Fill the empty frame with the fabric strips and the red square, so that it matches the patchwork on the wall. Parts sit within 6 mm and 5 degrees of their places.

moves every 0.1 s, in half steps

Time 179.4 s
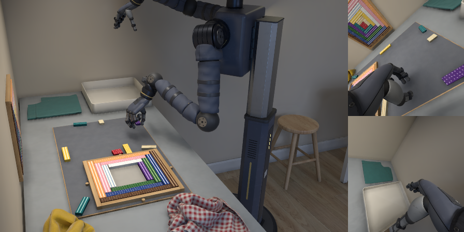C524 R439596738500600500412500548096t515488623i521606624m504606625r487607622l472604602e522575772 L459688648511599504593489536026t515474624i524433625m506432625r490460566l479461560e533664603

L485500605497502508500e434508549
L486500607497502508500e443506562
L485504603497500508500e458504573
L487508598498500507500e472502576
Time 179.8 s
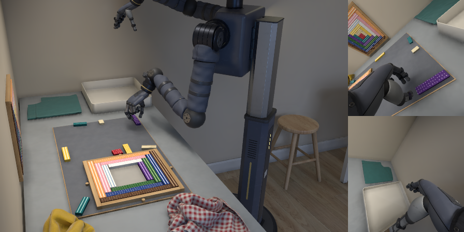C524 R439597738500600500412500548096t515488623i521606624m504606625r487607622l472604602e522575772 L455689671504600501593496536026t515474624i524433625m506432625r490460566l479461560e521665616

L490510579498500507500
L493510555500500506500
L496506528
L498502510501502501500
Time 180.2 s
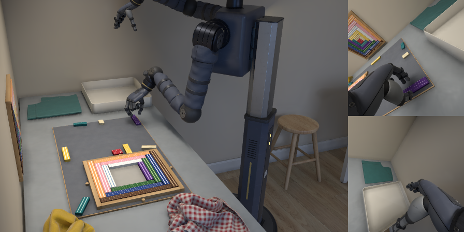C524 R439597738500600500412500548096t515488623i521606624m504606625r487607622l472604602e522575772 L453691683501600500593500536026t515474624i524433625m506432625r490460566l479461560e519665626

hold
hold
hold
hold
L501500499
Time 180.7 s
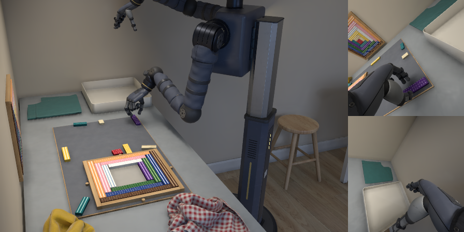C524 R439597738500600500412500548096t515488623i521606624m504606625r487607622l472604602e522575772 L453691683500600500594500535026t515474624i524433625m506432625r490460566l479461560e519665626

L500500497
hold
hold
hold
L503514500
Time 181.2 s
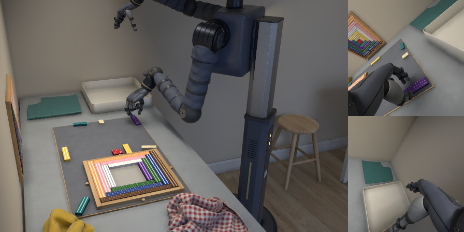C524 R439597738500600500412500548096t515488623i521606624m504606625r487607622l472604602e522575772 L453691683500600500594500535026t515474624i524433625m506432625r490460566l479461560e519665626

L503528500
L503532500
L501528499
L500520500
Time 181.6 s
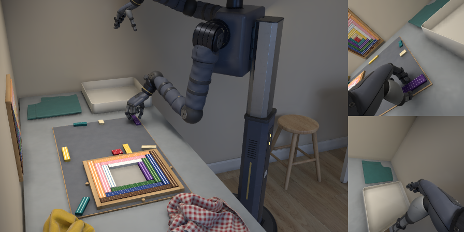C524 R439597738500600500412500548096t515488623i521606624m504606625r487607622l472604602e522575772 L454697683500600500594500535026t515474624i524433625m506432625r490460566l479461560e520665625

L500510500499498501500
hold
L500500500
hold
Lt500496500i500504500m500505500
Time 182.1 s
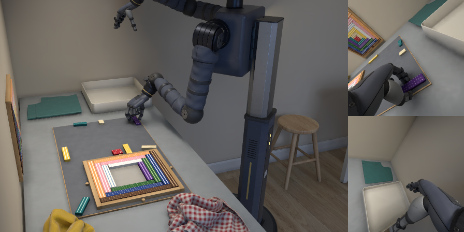C524 R439597738500600500412500548096t515488623i521606624m504606625r487607622l472604602e522575772 L454698683500600499593501536026t515474624i524433625m506432625r490460566l479461560e521665625

hold
Lt500496500i500504500m500505500
Lt500499500i499500500m500501500
Lt500498499m500501499r500500499l500500499
Lt500497499r500500498l500500498
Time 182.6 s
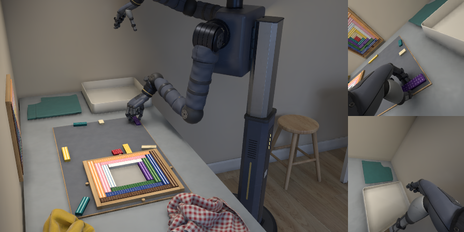C524 R439597738500600500412500548096t515488623i521606624m504606625r487607622l472604602e522575772 L454698683500600499593501536022t515472624i523435625m506436626r490460566l479461559e521665625

L500492500t500496499i500502499m500502499r500500498
L500478500t500497500r500500498l501500498
L501468489500496500500
L503468470499488501500
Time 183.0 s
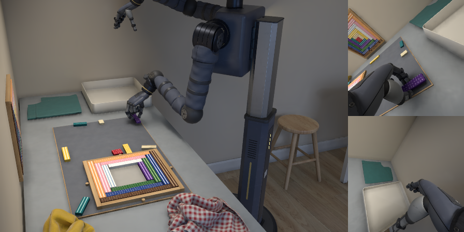C524 R439597738500600500412500548096t515488623i521606624m504606625r487607622l472604602e522575772 L454694682500600499593501537021t515472625i523436625m506436625r490460563l479461557e520665625

L504470442496478504500e504500480
L506472417493470504500e510500467
L507478397493466504500e516500458
L507490391493466504500
